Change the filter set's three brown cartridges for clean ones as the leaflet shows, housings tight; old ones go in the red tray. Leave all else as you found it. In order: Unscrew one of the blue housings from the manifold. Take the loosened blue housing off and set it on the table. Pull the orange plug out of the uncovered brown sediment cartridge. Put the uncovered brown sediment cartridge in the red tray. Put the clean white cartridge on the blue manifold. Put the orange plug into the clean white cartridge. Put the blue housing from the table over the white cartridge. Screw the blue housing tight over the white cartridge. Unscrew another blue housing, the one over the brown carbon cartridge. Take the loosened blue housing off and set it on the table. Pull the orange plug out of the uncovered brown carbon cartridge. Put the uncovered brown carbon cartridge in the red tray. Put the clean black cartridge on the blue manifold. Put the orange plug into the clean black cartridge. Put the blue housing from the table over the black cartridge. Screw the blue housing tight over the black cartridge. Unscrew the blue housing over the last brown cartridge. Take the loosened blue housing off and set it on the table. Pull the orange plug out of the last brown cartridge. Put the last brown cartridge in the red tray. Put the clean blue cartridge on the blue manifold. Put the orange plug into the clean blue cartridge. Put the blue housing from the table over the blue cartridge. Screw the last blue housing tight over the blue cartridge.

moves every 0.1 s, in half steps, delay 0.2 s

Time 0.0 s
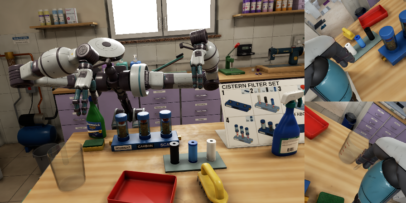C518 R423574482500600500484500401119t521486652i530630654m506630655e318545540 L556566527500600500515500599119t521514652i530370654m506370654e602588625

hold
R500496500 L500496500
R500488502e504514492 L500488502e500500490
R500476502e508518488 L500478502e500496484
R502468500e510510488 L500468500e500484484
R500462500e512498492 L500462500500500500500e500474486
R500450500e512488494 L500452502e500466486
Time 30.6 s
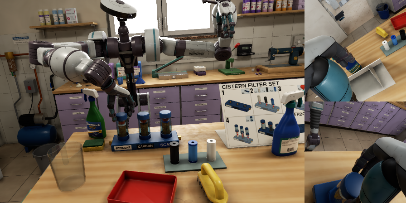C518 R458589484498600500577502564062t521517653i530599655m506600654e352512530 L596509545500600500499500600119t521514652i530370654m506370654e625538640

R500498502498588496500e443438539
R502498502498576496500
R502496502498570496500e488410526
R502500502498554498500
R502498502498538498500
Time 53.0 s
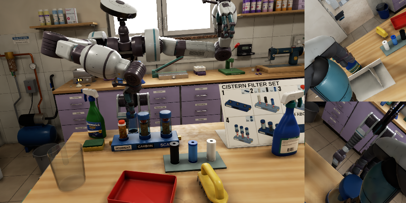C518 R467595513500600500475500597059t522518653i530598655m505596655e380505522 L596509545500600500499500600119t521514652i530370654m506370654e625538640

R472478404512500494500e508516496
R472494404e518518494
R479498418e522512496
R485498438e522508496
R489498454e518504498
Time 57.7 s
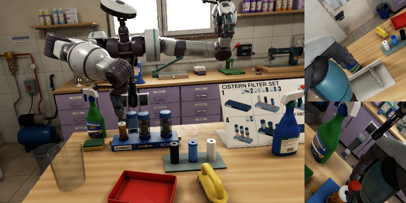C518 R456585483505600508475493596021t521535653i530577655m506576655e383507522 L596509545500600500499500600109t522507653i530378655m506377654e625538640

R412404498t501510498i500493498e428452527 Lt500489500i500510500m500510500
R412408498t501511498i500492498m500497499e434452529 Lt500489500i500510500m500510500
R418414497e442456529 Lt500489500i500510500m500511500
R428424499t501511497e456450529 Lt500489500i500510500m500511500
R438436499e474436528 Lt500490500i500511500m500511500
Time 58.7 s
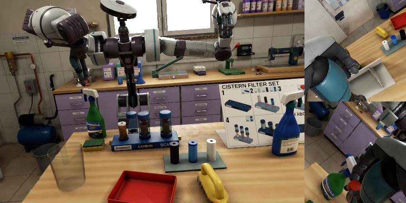C518 R420543483505599509475493597021t521535653i530576655m506576654e358478536 L596509545500600500499500600050t522477653i530406655m506407654e626538640

Lt500499500i500500499m500501500
R500502500 Li500497500m500499500
hold
L500500500
L500502498
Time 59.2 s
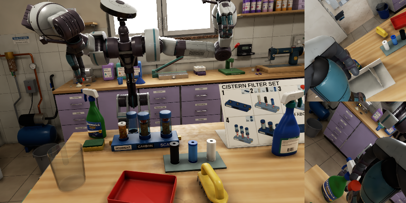C518 R418541483505599509475493597021t521535653i530576654m506576654e358474537 L596509545500600501499499600043t522473653i530411654m506410654e625538640

L500506496500500502500
L500510492500498502500
L498514488500498504500e498512494
Rt502508498 L498518486500498504500e498516492
L498522484500498506500e496516490
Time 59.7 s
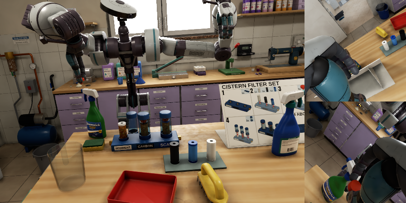C518 R418541483505600508475493597021t521535653i530576654m506576654e358474538 L596510544499600501498499600046t522475653i530409654m506409654e625539640

L496526480502496506500e498518492
L494526478500496506500e496516490
L492532474500496506500e496522488
L490532472500498508500e496524488
L487538468502498508500e494526480
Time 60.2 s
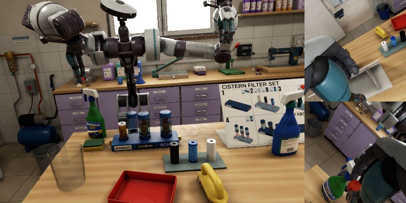C518 R418541483505599509475493596021t522535653i530576654m506576654e358475537 L594516540495600502496498600046t522475653i530409654m506408654e625543638

L483540464500496508500e492528478
L479540462500496508500e492528478
L475546460500498510500e492530478
L471544456500498510500e490532472
L467544455500498510500e487532468
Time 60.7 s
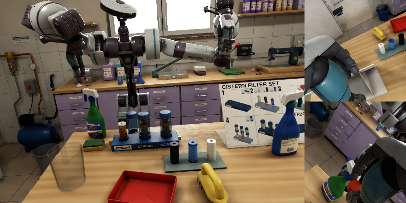C518 R418541483505600508475493596021t522535653i530576654m506576654e358474538 L590526531487599503493497600046t522475653i530409654m506408654e623549633

L459546453500498510500e485534462
L453548449500500508500e485532460
L447548447500500508500e485532458
L443544445500500508500e483528454
L435546447500502510500e481530452
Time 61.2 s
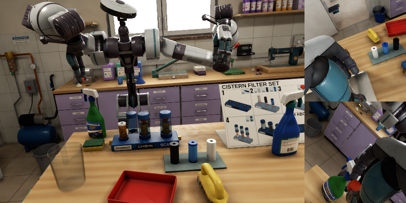C518 R418541483505600509475493596021t522535653i530576654m506576654e358474538 L578539517478598504493494600046t522475653i530409654m506408654e619558622

L429542445500504508500e479526450
L421544445500504508500e477524446
L415538445500504506500e479518444
L409540448500504506500e477518442
L407534450498504504500e475514442
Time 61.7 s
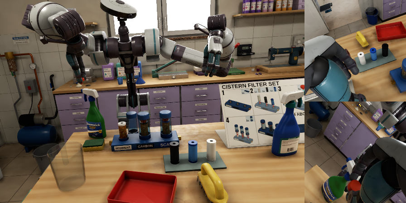C518 R418541483505600508475493596021t522535653i530576654m506576654e358474538 L561549505472596506495492600046t522475653i530409654m506408654e615563611

L403532454498506504500e475508442
L399530458498508504500e475504440
Rt500508499i499493498 L395530462498508502500e475500440
L393526464498508500500e475494440
L393524468498508500500e473490440
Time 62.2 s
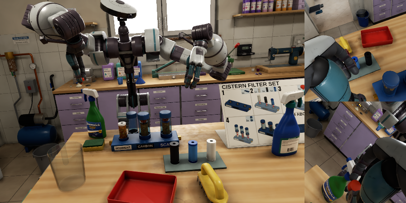C518 R418541483505599509475493596021t522535653i530576654m506576654e358475537 L536559492470595508501492600046t522475653i530409654m506408654e608565595

L396524474498508500500e473488442
L396522478496508498500e473482442
L400522482496508496500e473478444
L404522486496508496500e473476446
L408520490496510496500e473472448
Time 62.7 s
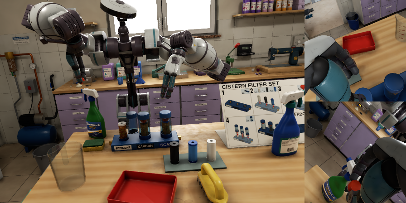C518 R418541483505600509475493596021t521534653i530576654m506576654e358474537 L505566484473596510509493599046t522475653i530409654m506408654e599561575

L412522494496510496500e475470450
L418522495496508494500e475466454
R500500500 L426522497496508492500e475466456
L432520499494508492500e475464458
L438524503496506494500e477464462
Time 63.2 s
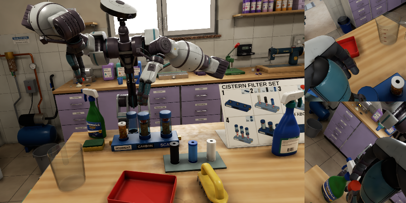C518 R418541483505599509475493596021t521534653i530576654m506576654e358475537 L484572482478597509516494598046t522475653i530409654m506408654e593554564

L444522503496506494500e477462466
L450520503494506492500e477460468
L458522505496506492500e479464470
L462522505496506492500e482466472
L470520503496506492500e482464476
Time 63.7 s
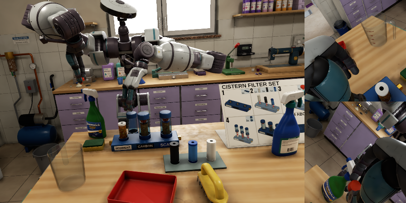C518 R418541483505600508475493596021t521534653i530576654m506576654e358474538 L468577482486599506522497597046t522475653i530409654m506408654e586544554

L474518502496506492500e484466480
L478518502496504492500e484470482
L484516502496502494500e486472484
L486514502498504494500e488474486
L488514502498504494500e490478488
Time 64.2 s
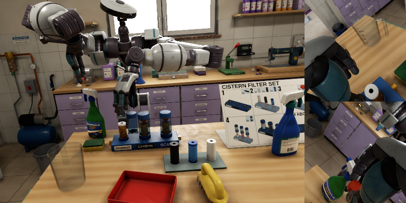C518 R418541483505599509475493596021t521534653i530576654m506576654e358474537 L461583483494600503527499596046t522475653i530409654m506408654e581535547

L492510500498502496500e490480490
L494508500498500496500e496482494
L496506502e494486494
L498504502500502498500e496490496
L498504500e498496498
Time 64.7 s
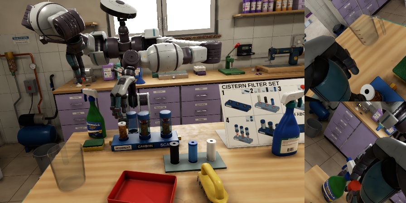C518 R418541483505599509475493596021t521534653i530576654m506576654e358474537 L458586484499600501529500596046t522475653i530409654m506408654e578529544

hold
L500500500
Rt501508498m501499500
hold
L500500500
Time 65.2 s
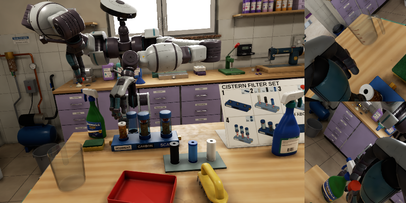C518 R418541483505599509475493596021t521534653i530576654m506576654e358474538 L458587484500600501530500595046t522475653i530409654m506408654e577528544

L498518504498500500500
L496540508
L496556508
L498558504e496526500
L500552500
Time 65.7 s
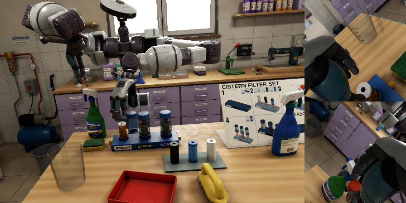C518 R418541483505599509475493596021t521535653i530576654m506576655e358474537 L458592485500600500530500595046t522475653i530409654m506408654e577532544

L500540500
L500522500
L500508500
hold
hold
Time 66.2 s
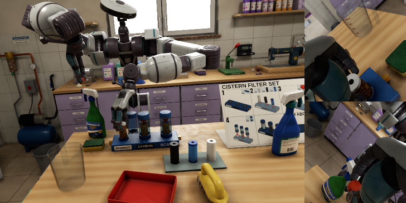C518 R418541483505600509475493596021t521535653i530576654m506576655e358474538 L457603485500600500530500595046t522475653i530409654m506408654e577536544

Lt500499500i500501500m500501500
Lt500495500i500504500m500504500
Li500505500m500505500
Lt500495500i500505500m500505500
Lt500496500i500505500m500505500
Lt500496500i500505500m500505500
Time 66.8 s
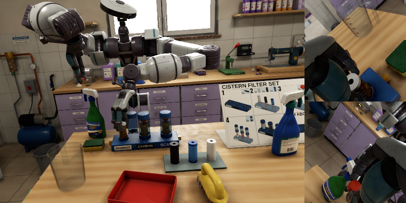C518 R418541483505599509475493596021t521535653i530576654m506576655e358474537 L457603485500600500530500595036t522470653i530414654m506413654e577536544

Lt500496500i500505500m500505500
Lt500501500i500499500m500505500
Lt500497499i500502499m500500499
Lt500489497i500506498m500501499
L500498500t501485497i500509498m500502499
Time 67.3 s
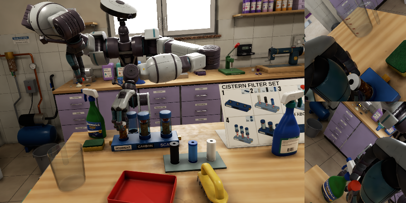C518 R418541483505600509475493596021t521535653i530576654m506576655e358474537 L457603485500600500530500595031t522469654i530417655m506419655e577536544

L500482500m500504499
Rt502508498 L500462500
L502434496i500509498m500505498e504462498
L506416488502498498500t501487497e502450496
L519418458502496498500t502485496i499510497m500505498e502452496
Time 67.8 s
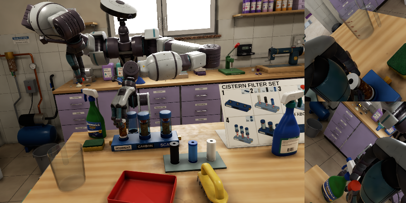C518 R418541483505599509475493596021t522535653i530576654m506576655e358474537 L457597485500600500530501595028t521466653i530417654m506418654e577535544

L535438421500492500500t502483495i499511497m500506498e500466498
L548474395500490500500t502482495i499512497e498486496
L552500383500490500500e492498494
L554524383500490500500e486510490
L554526381498488500500e482512488
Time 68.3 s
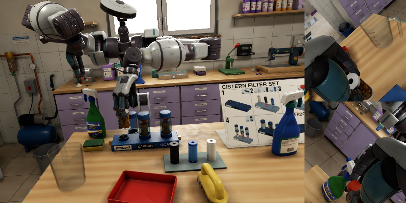C518 R418541483505599509475493596021t522534653i530576654m506576655e358475537 L467583464500600501523499597028t521466653i530418654m505418654e576526543

L554528383498488500500e476514484
L552528385498488500500e470516481
L552528385496490500500e464516479
L552532387496490500500e460516477
L548528395496490500500e456514475
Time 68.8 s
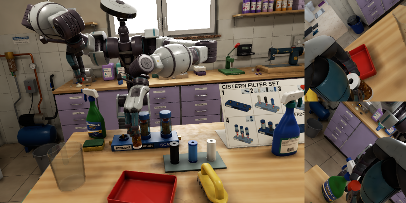C518 R418541483505600508475493596021t522534653i530576654m506576655e358474538 L480590433500600501514499599028t521466653i530418654m505418654e569529538

L542526405498490500500e452516475
L537520419498492500500e454512477
L531518431496492498500
L525516446496494498500
L519514458
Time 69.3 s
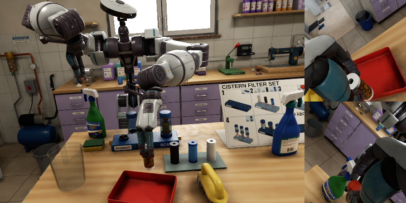C518 R418541483505600508475493596021t522534653i530576654m506576655e358474538 L491596409500600501506499600028t521466653i530418654m505418654e556532532

L512508474498498500500
hold
hold
hold
L496518510
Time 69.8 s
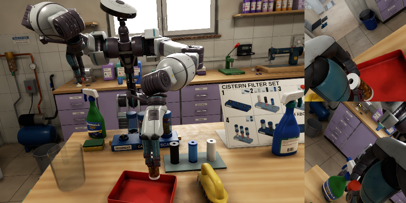C518 R418541483505600509475493596021t522534653i530576654m506576655e358474537 L493598403500600501504499600028t521466653i530418654m505418654e551533530

L494538516498500498500
L496552514
L500550504e500518502
L500542500e494514500
L500530500e494512500
